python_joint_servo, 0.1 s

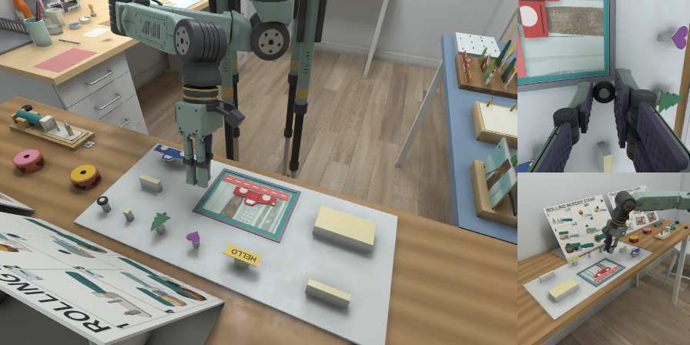R joints 82 100 -77 123 -91 83 -24, 680 -140 74, 35 -5 -93, 86 -38 35, 19. Torso joints 577. Base. Camera 1110 -30 496, -72 1 -69, 0 100 2
arm.servo_j([1.431, 1.740, -1.338, 2.149, -1.587, 1.442, -0.415])
arm.gripper.move(0.019)
torso.move(0.577)
base.move(0.000, 0.000, 0.000)

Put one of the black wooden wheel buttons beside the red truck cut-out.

arm.servo_j([1.397, 1.756, -1.336, 2.264, -1.617, 1.432, -0.258])
arm.gripper.move(0.016)
